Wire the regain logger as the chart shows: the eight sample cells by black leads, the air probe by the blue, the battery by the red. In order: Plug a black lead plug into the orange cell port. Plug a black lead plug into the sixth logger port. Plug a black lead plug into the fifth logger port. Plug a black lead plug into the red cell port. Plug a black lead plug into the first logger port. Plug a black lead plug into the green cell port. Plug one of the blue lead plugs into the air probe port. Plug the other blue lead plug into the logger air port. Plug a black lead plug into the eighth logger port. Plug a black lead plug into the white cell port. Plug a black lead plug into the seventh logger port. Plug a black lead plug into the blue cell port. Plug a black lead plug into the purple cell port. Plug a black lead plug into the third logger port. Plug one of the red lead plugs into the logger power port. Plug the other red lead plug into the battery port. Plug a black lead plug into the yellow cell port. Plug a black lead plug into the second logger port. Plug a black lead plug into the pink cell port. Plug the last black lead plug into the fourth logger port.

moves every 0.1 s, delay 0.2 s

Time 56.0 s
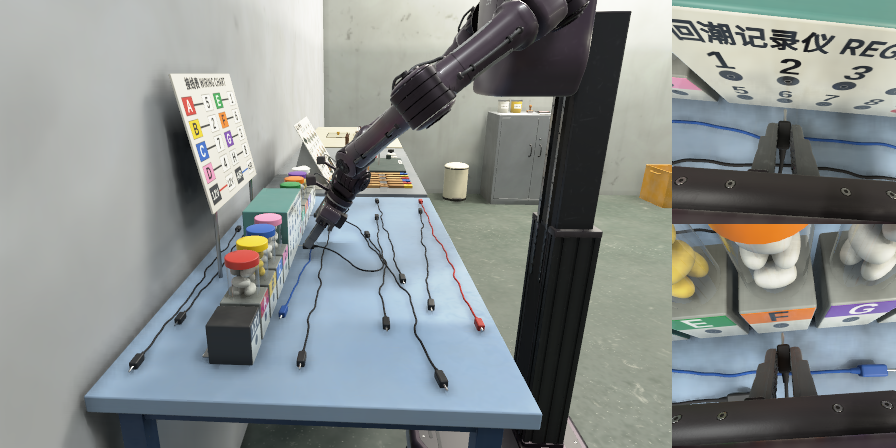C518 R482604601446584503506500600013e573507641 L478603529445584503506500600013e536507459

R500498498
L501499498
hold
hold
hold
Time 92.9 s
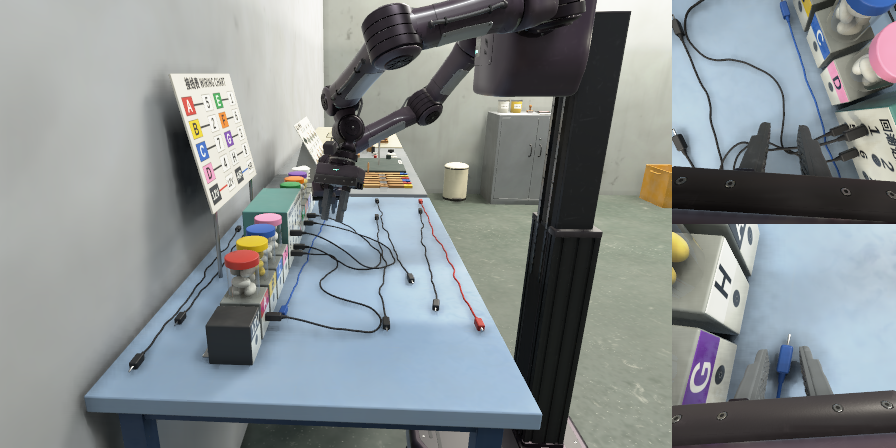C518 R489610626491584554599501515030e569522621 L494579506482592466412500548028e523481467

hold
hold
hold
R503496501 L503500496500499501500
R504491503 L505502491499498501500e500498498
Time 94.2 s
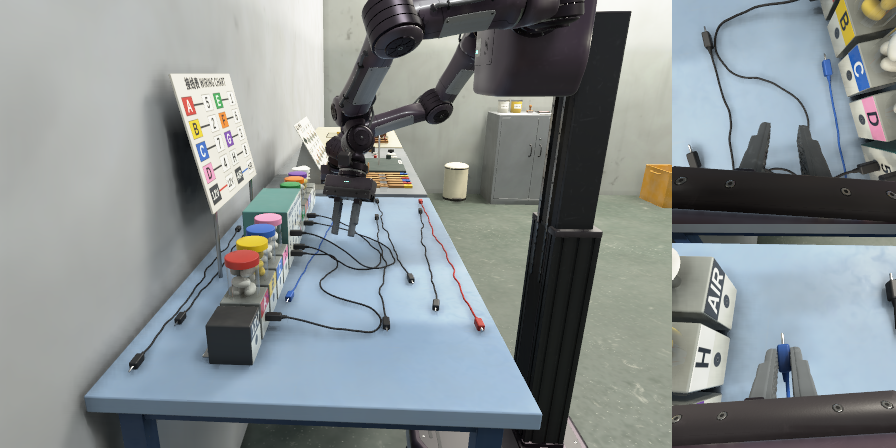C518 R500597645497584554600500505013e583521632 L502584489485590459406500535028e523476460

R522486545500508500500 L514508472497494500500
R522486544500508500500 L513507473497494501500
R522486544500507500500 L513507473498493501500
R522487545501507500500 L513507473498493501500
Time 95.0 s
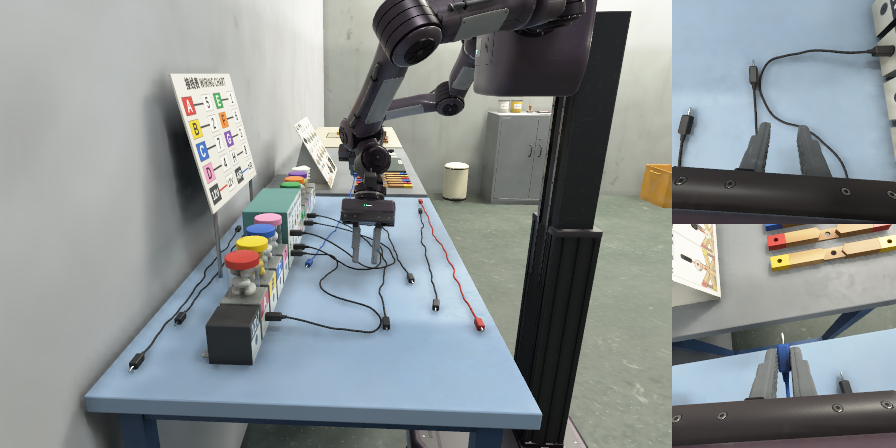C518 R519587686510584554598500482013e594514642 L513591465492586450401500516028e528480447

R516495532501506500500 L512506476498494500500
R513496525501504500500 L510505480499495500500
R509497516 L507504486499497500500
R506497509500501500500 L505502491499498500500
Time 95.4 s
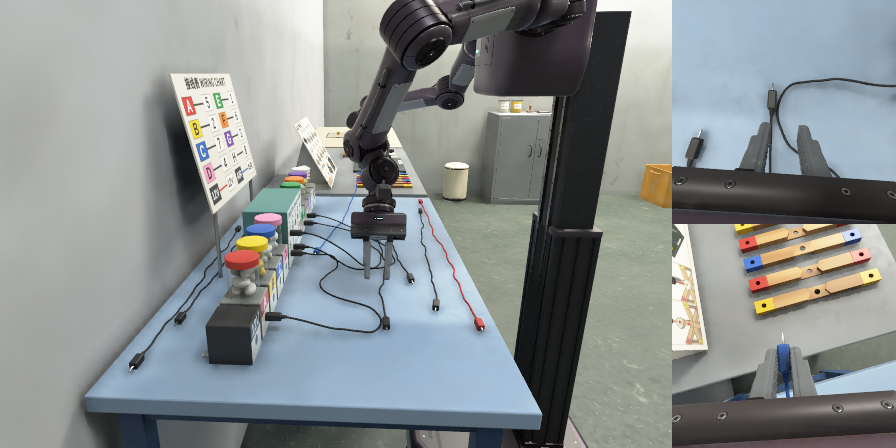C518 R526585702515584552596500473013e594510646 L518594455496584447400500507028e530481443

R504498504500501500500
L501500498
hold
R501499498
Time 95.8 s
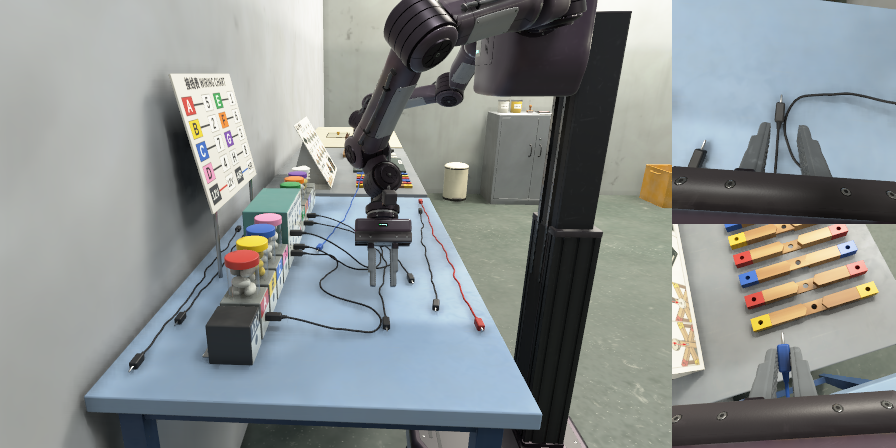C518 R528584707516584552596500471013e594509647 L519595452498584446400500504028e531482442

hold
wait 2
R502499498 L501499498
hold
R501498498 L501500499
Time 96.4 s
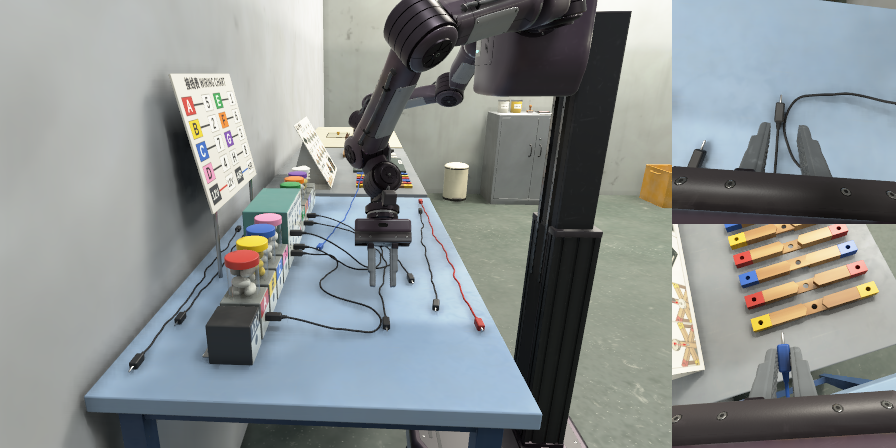C518 R528585706516584552596500471013e594509647 L519595451498584446400500505028e531481442

hold
hold
R499499497500498500500
R497499494500494500500
R494500490500490500500
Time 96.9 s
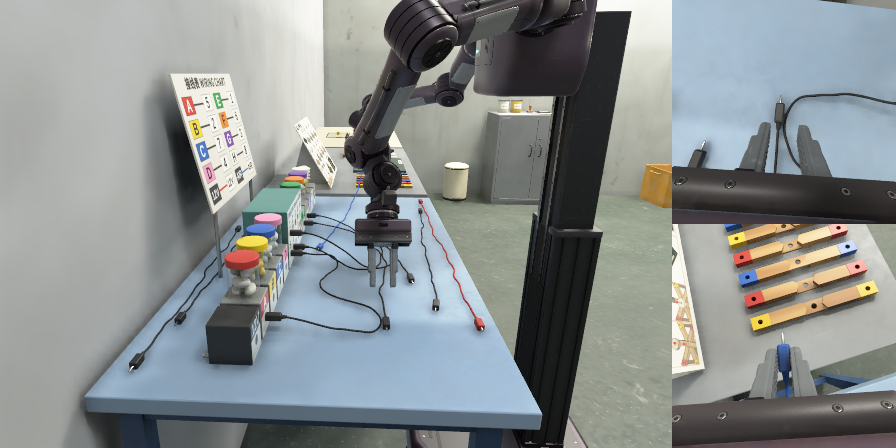C518 R528585706515584552596500473013e594509647 L519595451498584446400500504028e531482442

R490500487500486500500
R488501485500483501500
R487501484500482501500
R487501483500482500500
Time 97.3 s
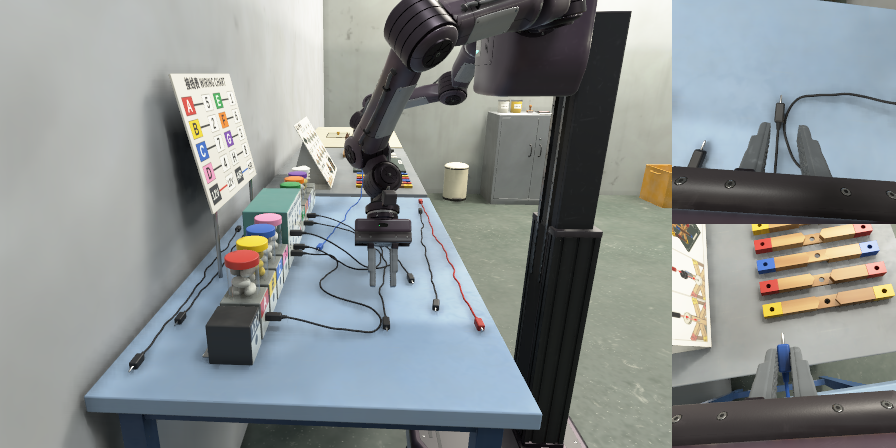C518 R523585701504584554600500493013e598507649 L519595451498584446400500505028e531482442

R487501483500482500500
R487501483500482501500
R487501483500482500500
R487501483500482500500
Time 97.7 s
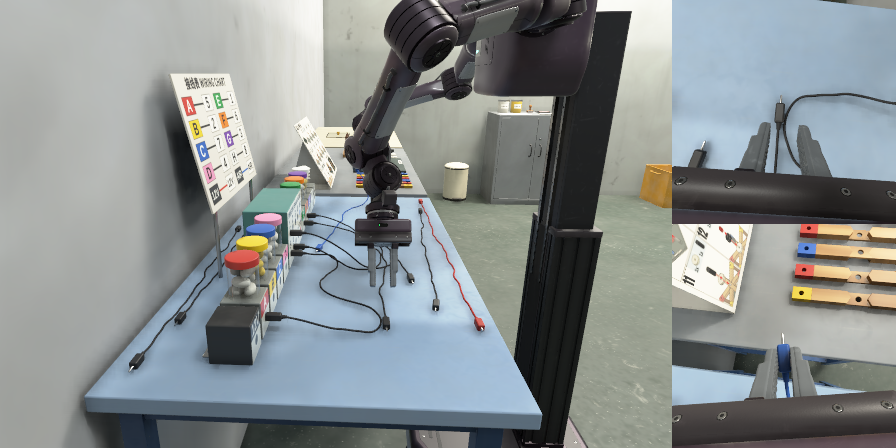C518 R517586694488584553598500521013e601503652 L519595451498584446400500505028e531482442

R487501482500483501500
R488501482500483500500
R488501482500482500500
R487500483500482501500
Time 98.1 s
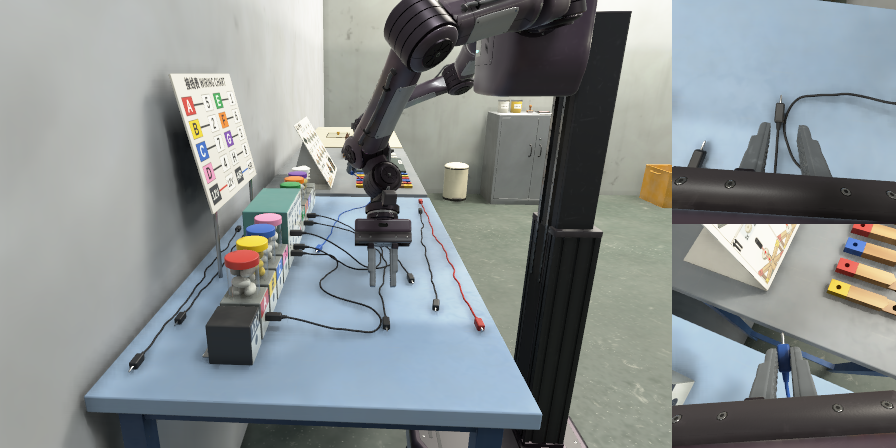C518 R511588687475584548589500546013e602500654 L519595451498584446400500505028e531482442

R488501482500482500500
R488501482500482500500
R487501482500482500500
R487500482500482501500
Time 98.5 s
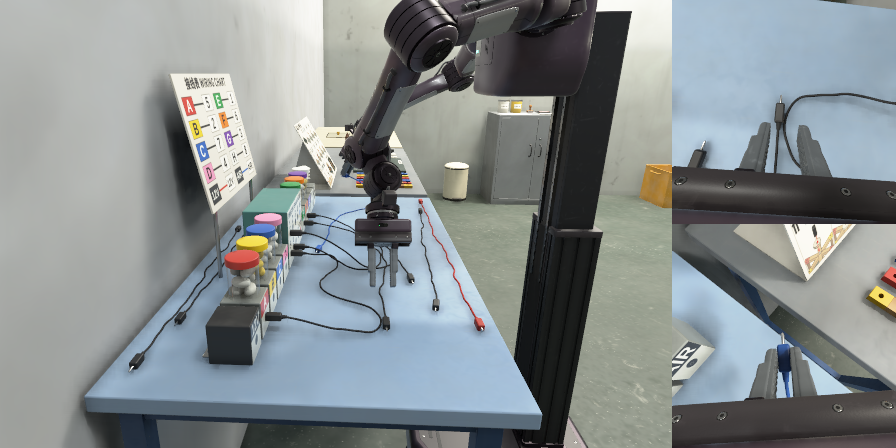C518 R505589679462584540572500569013e602497655 L519595451498584446400500505028e531482442

R488500482500482501500
R489501481500482500500
R488501482500483500500
R488501482500483500500
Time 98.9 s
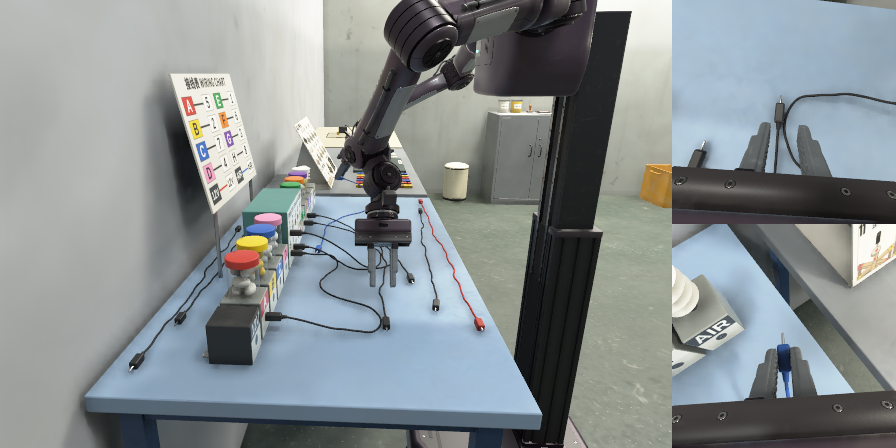C518 R499589671453584528550500587013e601496655 L519595451498584446400500505028e531482442

R489501481500482500500
R489501481500482500500
R489502482500483500500
R490507484499486500500
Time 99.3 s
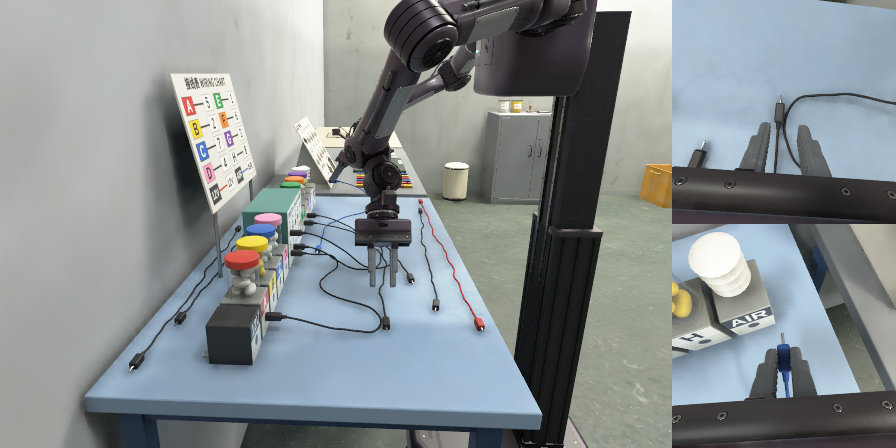C518 R493591664447584514525500597013e598498655 L519595451498584446400500505028e531482442

R491512488500489500500
R492518492500493501500
R493522496500497501500
R496520498500499500500
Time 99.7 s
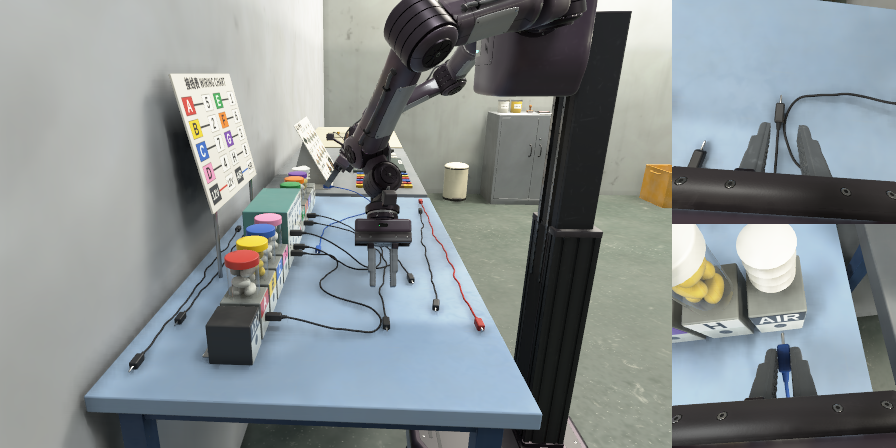C518 R488596658445584504507500600013e593502651 L519595451498584446400500505028e531482442

R498514499
R499507499
hold
hold
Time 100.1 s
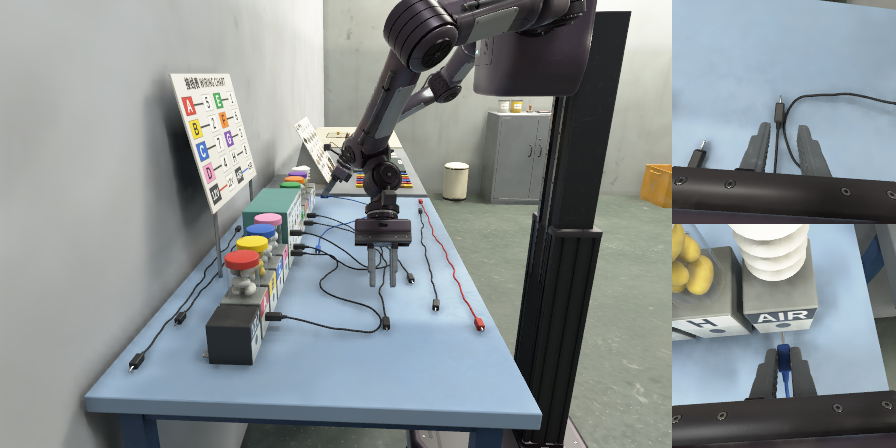C518 R486604658445584503506500600013e589507648 L519595451498584446400500505028e531482442

hold
hold
R501499500
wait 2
R502498499
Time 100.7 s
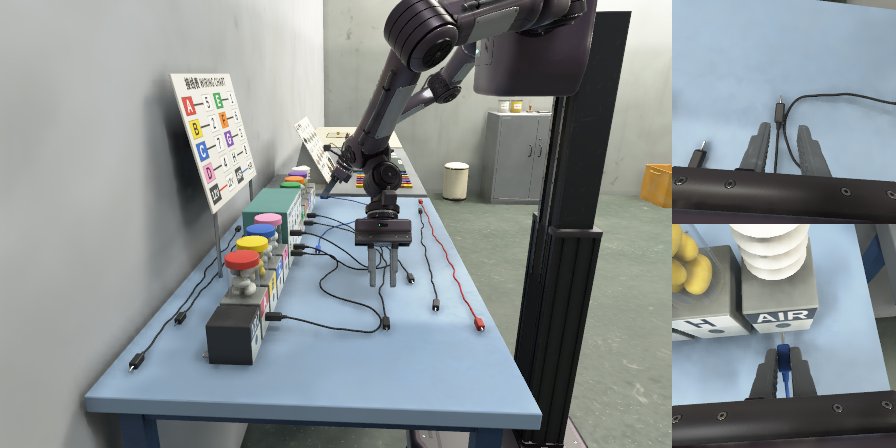C518 R486604659445584503507500600013e589507648 L519595451498584446400500504028e531482442

hold
hold
hold
R499499500
R497499500
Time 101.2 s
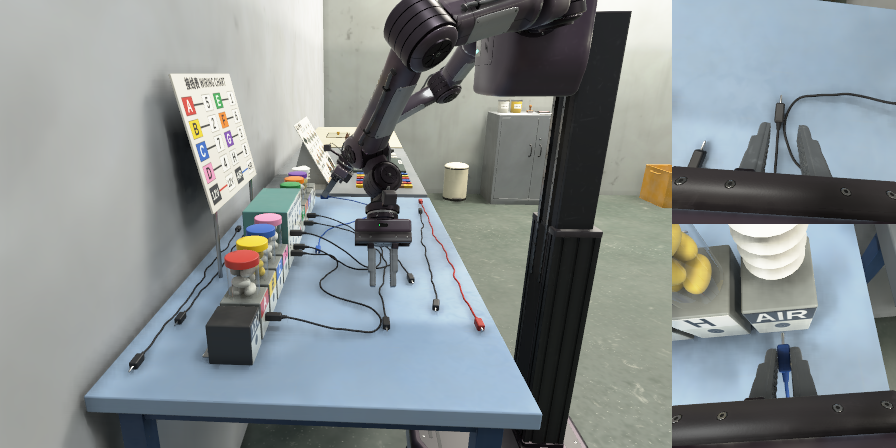C518 R486604658445584503507500600013e589506648 L519595451498584446400500505028e531482442

R496499499
R496498499
R496498500
R496498500
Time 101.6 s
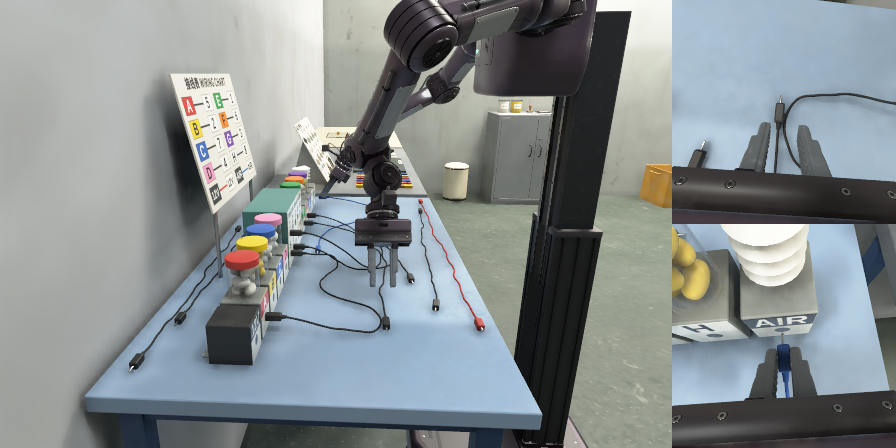C518 R484604659445584503506500600013e588507647 L519595451498584446400500505028e531482442

R496499499
R495498500
R494498500
R493498500
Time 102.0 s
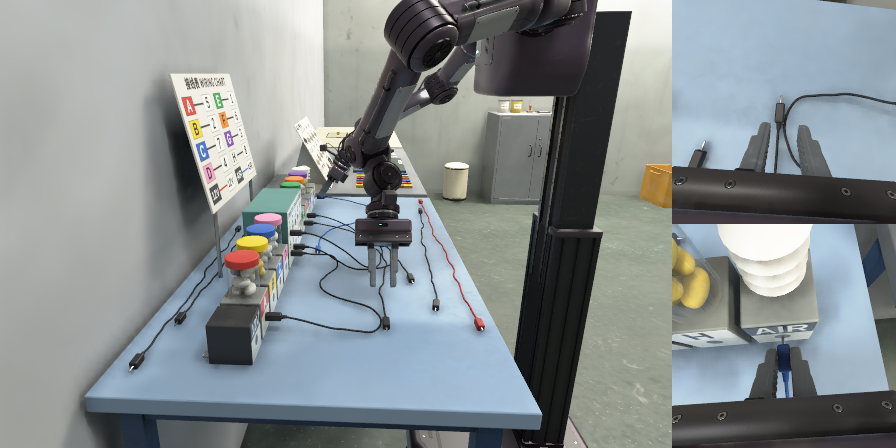C518 R483604659446584503506500600013e586508646 L519595451497584446400500505028e531482442

R493498500
R492498500
R490498500
R489498500
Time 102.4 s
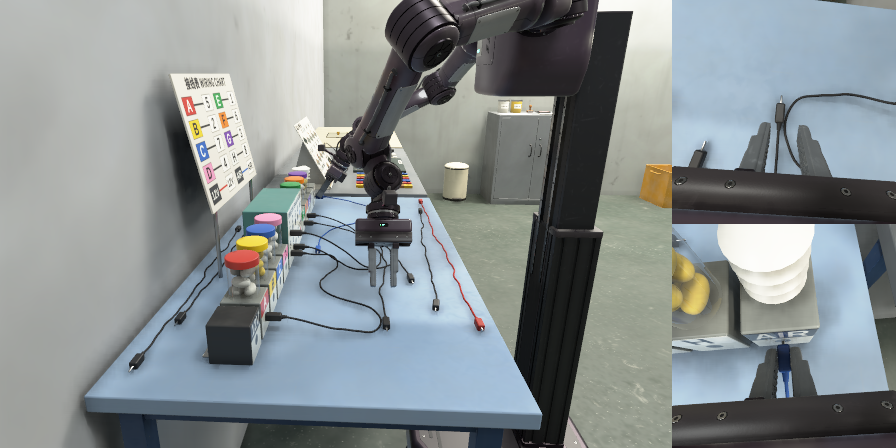C518 R482604659447585503506500600013e584508645 L519595451497584446400500505028e531482442

hold
R493498500
R495498500
R497498500
R498498499
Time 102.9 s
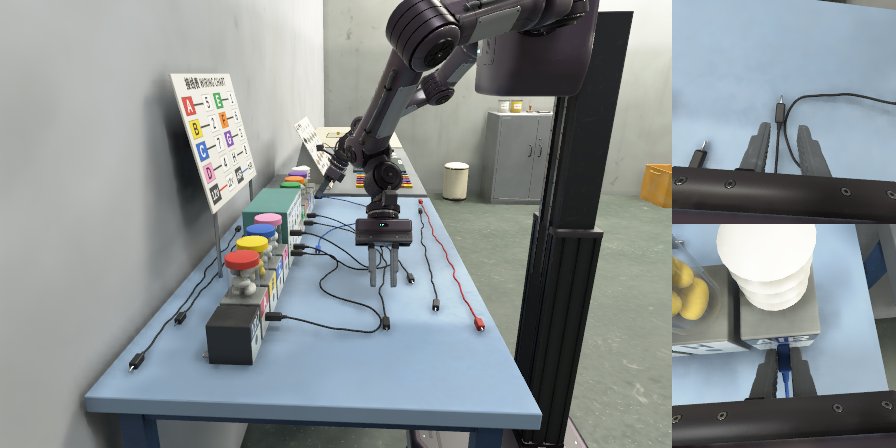C518 R481604659447585503506500600013e582508645 L519595451497584446400500505028e531482442

R500498499
R502498499
R503498499
R504498499
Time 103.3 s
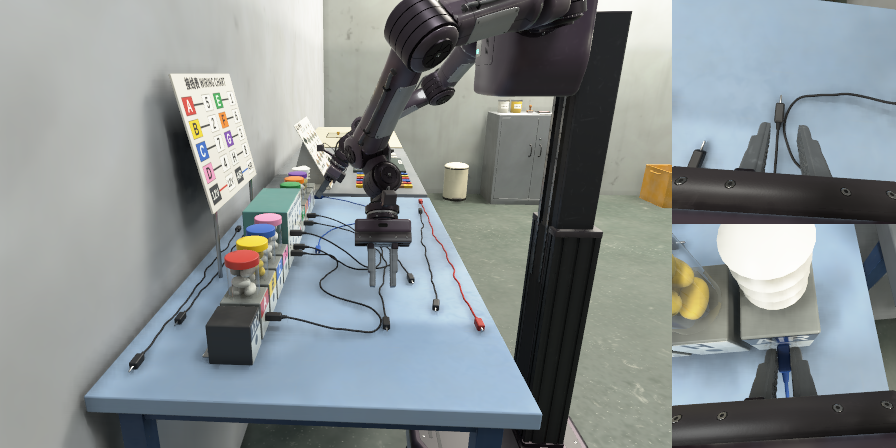C518 R481604659446584503506500600013e584508645 L519595451498584446400500504028e531482442

hold
hold
R502498499
hold
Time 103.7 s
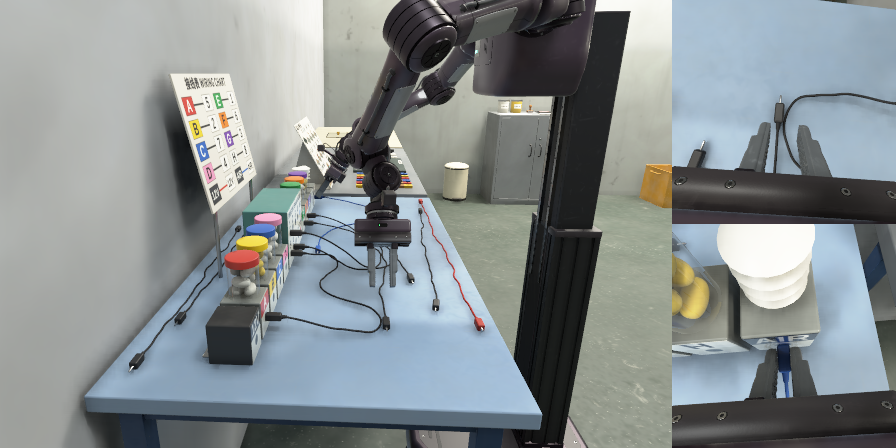C518 R481604659445584503507500600013e584508646 L519595451498584446400500504028e531481442

hold
hold
R503498499500500500515
R503498499500500500512
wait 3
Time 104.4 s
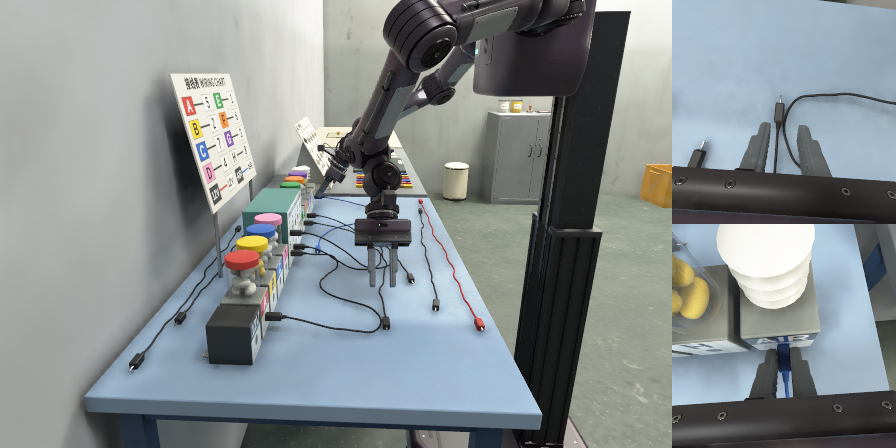C518 R481604659445584503506501600013e584508645 L519595451498584445400500505028e531481442

hold
R502497499
R505493500
R510488498501500500500
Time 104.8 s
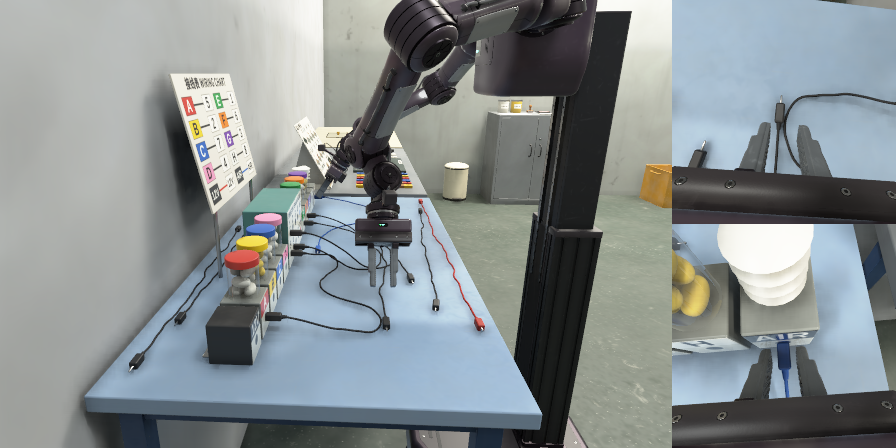C518 R481604659445584503507500600025e585508646 L519595451497584446400500505028e531482442

R513483492501498500500
R513481484501494500503
R510485475501491500500
R506491467501488500500
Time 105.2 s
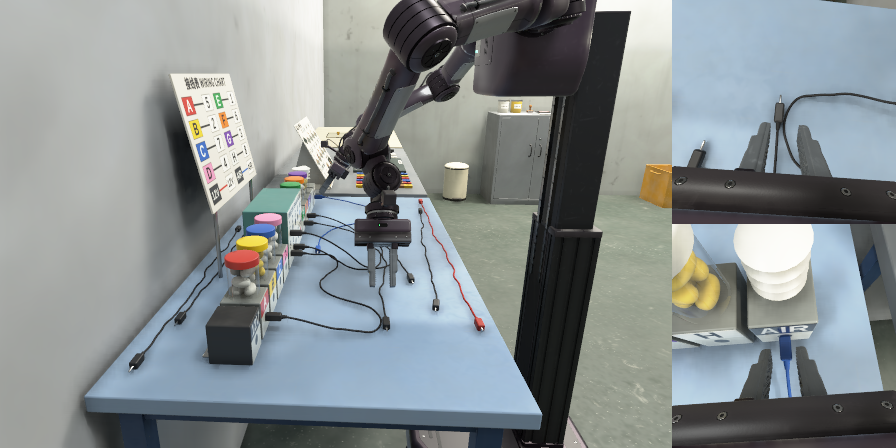C518 R485598657445584503504499600025e591503651 L519595451498584446400500505028e531482442

R502496461501485500500
R500499458501484500500
R500499457501483500500
R501498457501483501500
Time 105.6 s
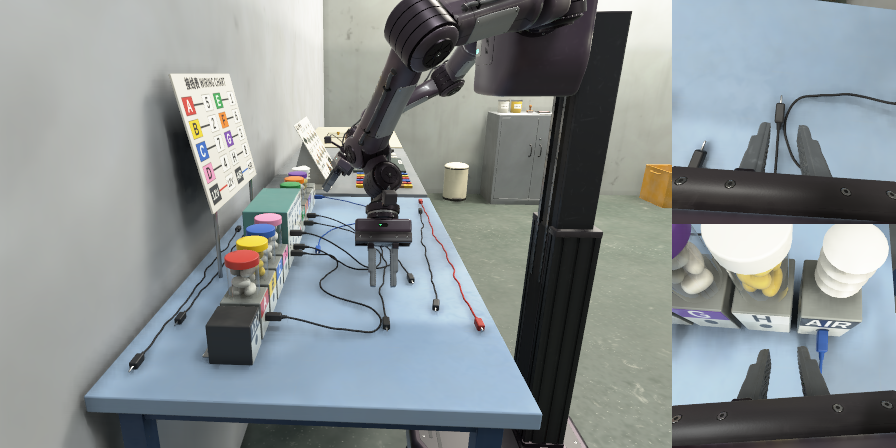C518 R487595642446584493484498599028e592502652 L519595451498584446400500504028e531482442

R502499457501484501500
R501499458502484501500
R500499458502484501500
R501499457501484500500
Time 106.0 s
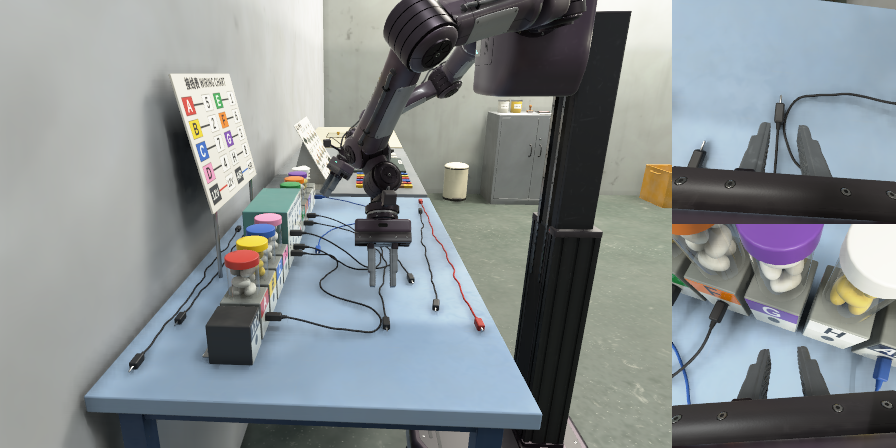C518 R487595623448584481460495591028e589503650 L519595451498584446400500505028e531482442

R501499457501483500500
R501499457501483501500
R502499458501484501500
R502499459501484501500
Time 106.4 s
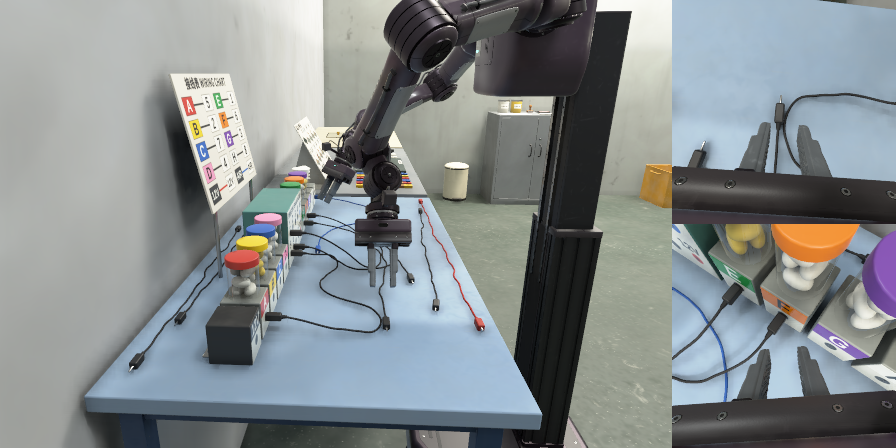C518 R486595604454584471437493578028e584506646 L519595451498584446400500505028e531482442

R502499459501484501500
R502499458501483501500e483510484
R501499458501483501500
R501499459501484501500
